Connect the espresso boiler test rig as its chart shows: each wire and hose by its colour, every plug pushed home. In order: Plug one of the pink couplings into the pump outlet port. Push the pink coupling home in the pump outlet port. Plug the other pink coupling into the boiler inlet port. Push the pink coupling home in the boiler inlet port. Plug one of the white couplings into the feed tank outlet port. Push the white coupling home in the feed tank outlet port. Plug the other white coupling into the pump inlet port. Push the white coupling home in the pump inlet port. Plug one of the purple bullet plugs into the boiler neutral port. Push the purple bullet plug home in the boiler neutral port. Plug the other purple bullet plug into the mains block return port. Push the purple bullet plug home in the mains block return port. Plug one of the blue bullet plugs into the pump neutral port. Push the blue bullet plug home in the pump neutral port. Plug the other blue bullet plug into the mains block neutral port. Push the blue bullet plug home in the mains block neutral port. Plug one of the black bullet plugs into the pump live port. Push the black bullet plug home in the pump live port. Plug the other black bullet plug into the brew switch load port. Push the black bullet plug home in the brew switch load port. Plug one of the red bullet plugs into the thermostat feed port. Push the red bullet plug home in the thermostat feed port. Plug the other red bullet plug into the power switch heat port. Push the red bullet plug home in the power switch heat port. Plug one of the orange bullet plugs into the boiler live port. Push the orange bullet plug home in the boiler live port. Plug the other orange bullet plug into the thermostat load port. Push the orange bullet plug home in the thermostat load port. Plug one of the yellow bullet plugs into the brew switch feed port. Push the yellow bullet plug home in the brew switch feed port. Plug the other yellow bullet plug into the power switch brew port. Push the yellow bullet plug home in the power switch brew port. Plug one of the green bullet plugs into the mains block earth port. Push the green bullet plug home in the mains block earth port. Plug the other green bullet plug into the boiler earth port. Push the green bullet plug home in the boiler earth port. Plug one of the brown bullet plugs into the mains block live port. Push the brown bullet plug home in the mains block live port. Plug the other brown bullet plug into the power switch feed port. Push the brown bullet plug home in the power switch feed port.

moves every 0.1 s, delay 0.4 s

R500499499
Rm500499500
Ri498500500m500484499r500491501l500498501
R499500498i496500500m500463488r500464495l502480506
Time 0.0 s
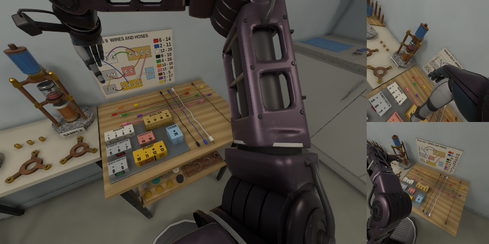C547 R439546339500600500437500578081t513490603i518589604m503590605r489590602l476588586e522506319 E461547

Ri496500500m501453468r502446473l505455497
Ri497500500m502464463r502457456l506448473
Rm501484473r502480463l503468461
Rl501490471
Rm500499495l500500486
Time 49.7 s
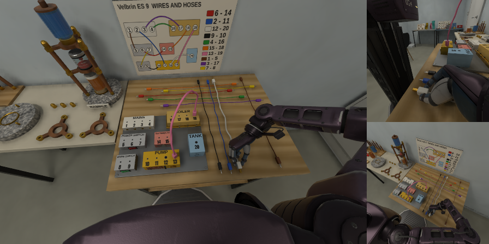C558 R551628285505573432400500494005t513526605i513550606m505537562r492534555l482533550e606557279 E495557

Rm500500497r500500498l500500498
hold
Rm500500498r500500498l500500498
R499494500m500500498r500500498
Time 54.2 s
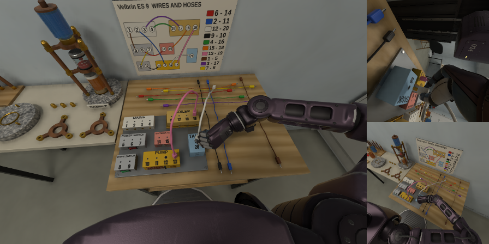C558 R513605300429562533458500409004t513528604i513550605m506538552r491535547l482535543e607556278 E495557

R500506500
R500504500
R499503500
R499503499
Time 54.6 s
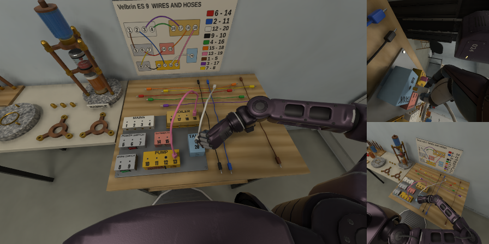C558 R513606300429562533458500409004t513528604i513550605m506538552r491535547l482535543e607557278 E495557

R499503499
R499503500
hold
hold
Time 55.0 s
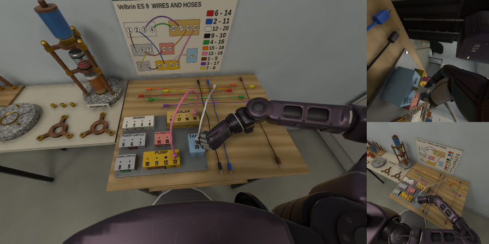C558 R513608300429562533458500409004t513528604i513550605m506538552r491535547l482535543e607557278 E495557

hold
R499501500t503522491i504480491r500501499
R498502500t504526488i505476488
R498503501t504527488i505475488
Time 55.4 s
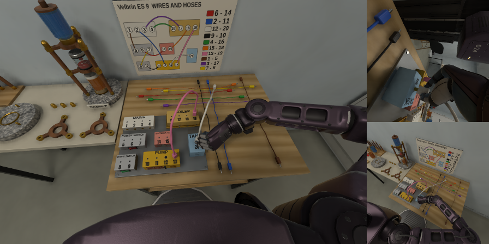C558 R513609300429562533458500409004t513528604i513550605m506538552r491535547l482535543e606558279 E495557

R498504501
R498505501
R498506501
R499505501
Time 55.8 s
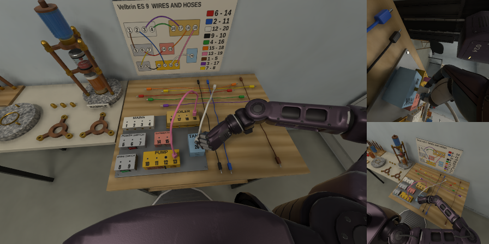C558 R513609300429562533458500409003t512528604i513550605m506538552r491536547l482535543e606558279 E495557

hold
hold
hold
hold
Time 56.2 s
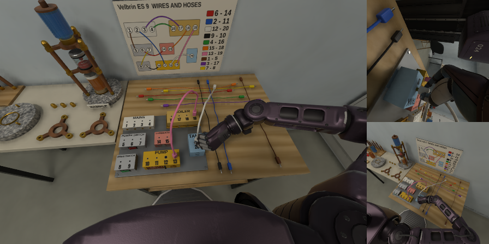C558 R512610301429562533458500409003t512529604i513550605m506538552r491536547l482535543e606559279 E495557

Rt503519493i503481492
R499501500t501506498i501494498
R499500500t500498500i498501500
Rt500496500i492504500
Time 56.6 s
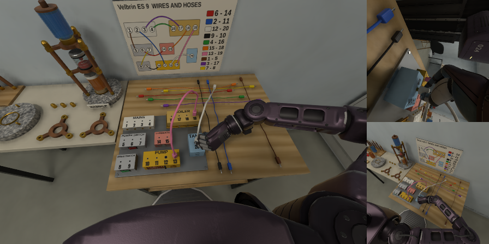C558 R513610301429562533458500409003t512529604i513550605m506538552r491536547l482535543e606559279 E495557

R499498499t501496500i497505500
R499496499t501497500
R498491500i499502500
R497486501t501505500i500493499m500499510r500498509l501498507e501492500
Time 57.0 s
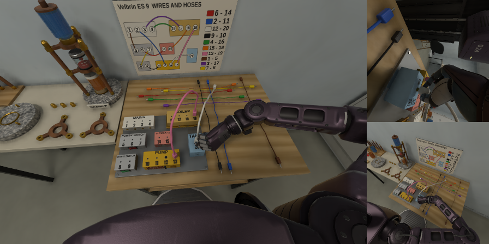C558 R513610300429562533458500409006t511526604i515551606m506538552r491536547l482535543e606559279 E495557

R497486501e501492500
R498489501e500495500
Rt500504500i500495500l500500502e500497500
R498498500t500504500
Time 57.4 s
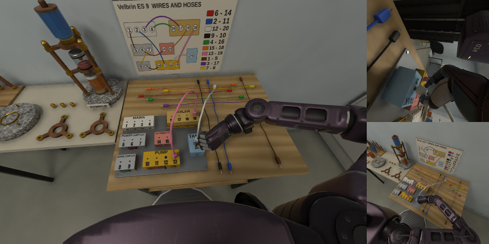C558 R512608301429562533458500409011t512523604i513555606m506538553r491536547l482535543e606558279 E495557

Rt500504500i501496500
Rt500505500i501495500
Rt500506499i501495499
Rt500507500i501494499
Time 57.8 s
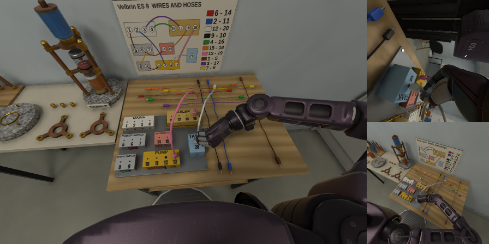C558 R512605301429562533458500409001t513529605i513547605m506537562r491534555l482533550e606556279 E495557

Rt500504499i500497499
Rt501514495i502487495m500500499r500500499l500500499
Rt502525489i504476489m500500497r500500497l500500498
R499501500t503532485i506470484l501500498
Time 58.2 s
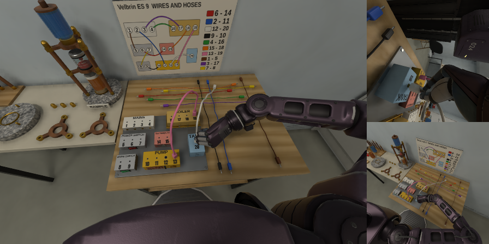C558 R512605301429562533458500409000t513529605i514546606m506537562r491534556l482533550e606555279 E495557

R501502500m500500497l501500498
R502504500m500500497r500500498l501501498
R502506500r500500498
R501507500m500500497r500500498l500500498
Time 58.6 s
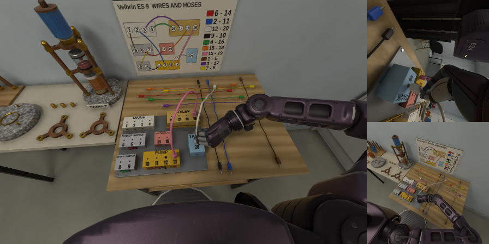C558 R512605301429562533458500409000t513530605i514545606m506537561r491534554l482533549e606555279 E495557

R500508501r500500498l500500498
R500508501m500500498r500500498
R500509501m500500498r500501498l500500498
R500510501m500500498r500501498l500501498
